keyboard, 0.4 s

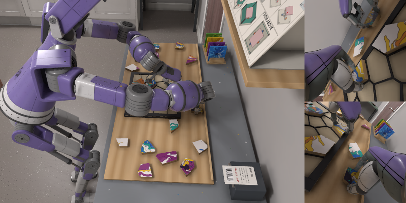R 212 961 963, 0 100 0, 12 0 99, 25, tips 15 18 124, 15 71 125, 6 44 72, -10 40 63. L 109 946 1115, 7 90 43, -99 1 14, 23, tips 15 -19 124, 15 -70 125, 6 -45 63, -10 -43 55. Base. Camera 986, 0 69 72, 100 0 0

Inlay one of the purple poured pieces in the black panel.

R> r7 x15 thumb 1 3 -1 index 0 -2 0 middle 0 0 -4 ring 0 0 -4 L> f1 x14 thumb -1 11 2 index -1 -11 3
